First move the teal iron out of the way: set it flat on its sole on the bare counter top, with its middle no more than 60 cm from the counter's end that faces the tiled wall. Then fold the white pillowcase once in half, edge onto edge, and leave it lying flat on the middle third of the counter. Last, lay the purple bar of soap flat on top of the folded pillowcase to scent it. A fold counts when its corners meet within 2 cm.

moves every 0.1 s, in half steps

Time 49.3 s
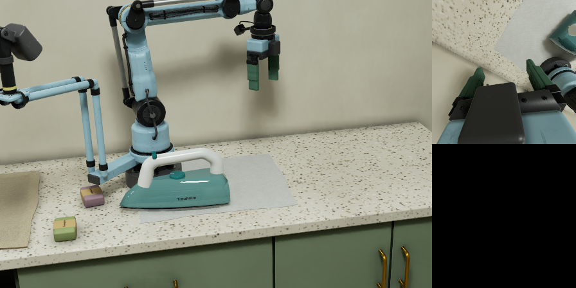C522 R525651729500600500443500418094

R500500500500500500476
R488502489500496500500
R471506472500490500500
R452510449500480497500
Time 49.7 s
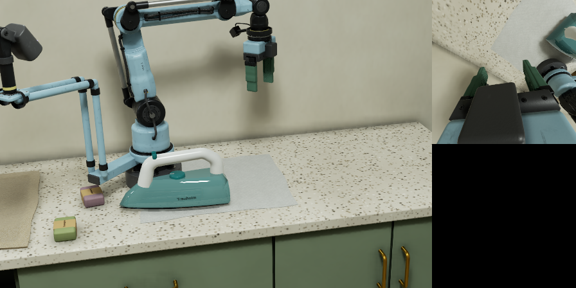C522 R522652726501600500447501415073

R433514427500472497500
R420518415500468497500
R416518411500466497500
R413518409498466496500
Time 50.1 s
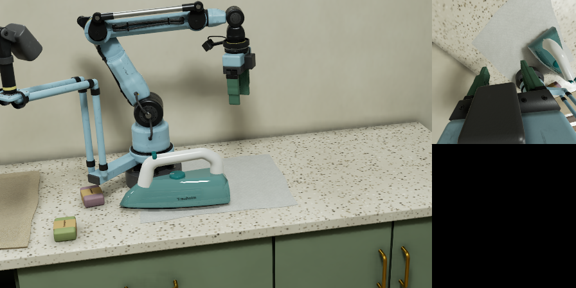C522 R503656706504600501471503404070

R411518407498464496500
R414520410497466497500
R420520415497468497500
R426522421497470497500
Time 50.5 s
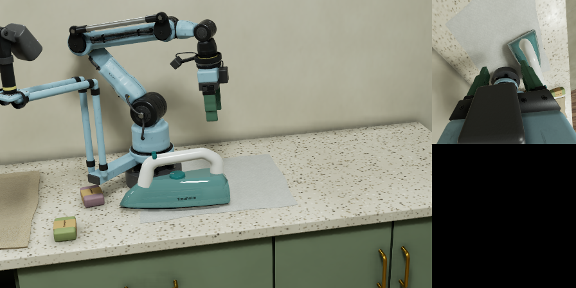C522 R489659691507600502491502400070

R428524425497472497500
R431524428496472499500
R435524431496474499500
R440526435497476500500
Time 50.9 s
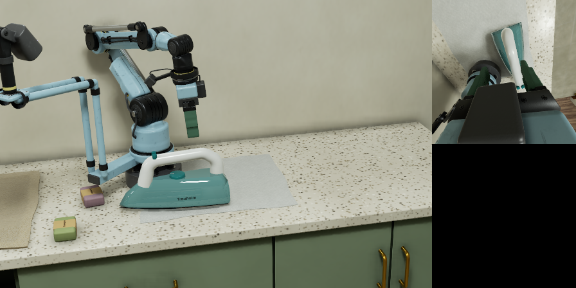C522 R475665676508600502510501400070

R452522449499482499500
R465514464499486499500
R482506478
R494502492
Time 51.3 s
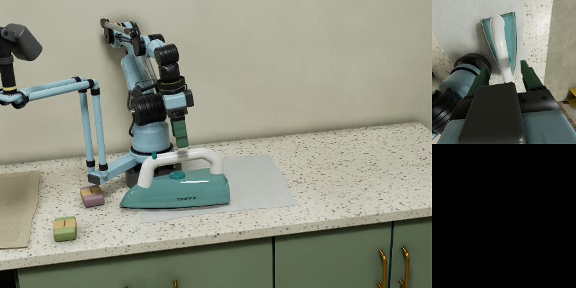C522 R469667670509600502518500402070

R499500499499500501500
hold
hold
R497514500497500516496
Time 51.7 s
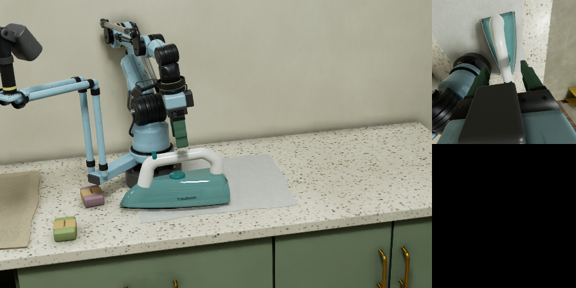C522 R469667670508600501518500402070

R494526500495500530490
R493536499494500537500
R493540499493500534500
R494548500494500527500
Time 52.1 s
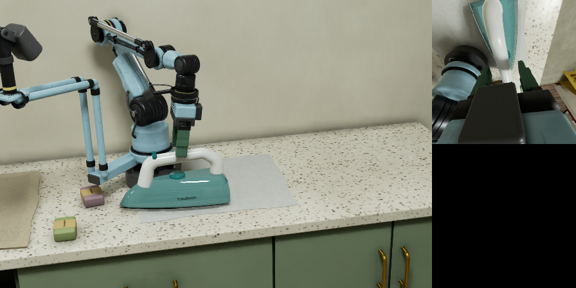C522 R468675670483599497518500402060

R496554502497500519500
R497552500
R499540501
R500522500
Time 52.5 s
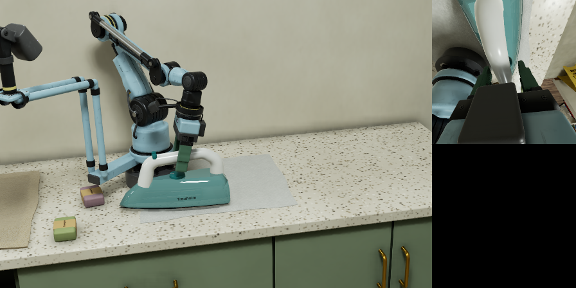C522 R467685670478597496518500402060

R500508500500500500500
hold
R500500500500500500460
R500500500500500500460
R500500500500500500460
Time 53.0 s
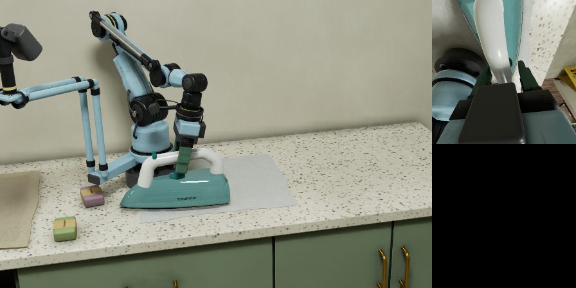C522 R467685670478597496518500402055

R500500500500500500460
R500500500500500500460
hold
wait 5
R507480501
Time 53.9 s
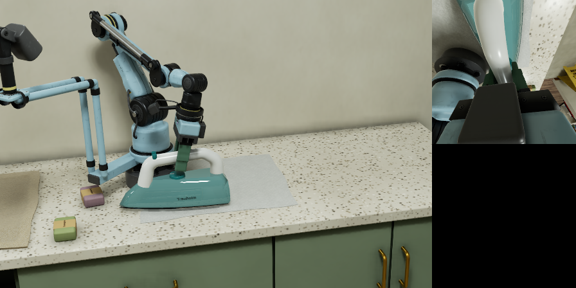C522 R467685670477597496518500402034

R516462503500502500500
R537454509500508500500
R560454514500512500500
R586468518500518500500
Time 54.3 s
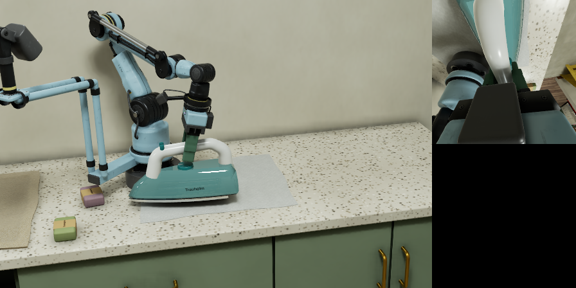C522 R474678672478597497513500401034

R602484524500522500500
R611494529500526500500
R612494533500526497500
R610494539500530497500
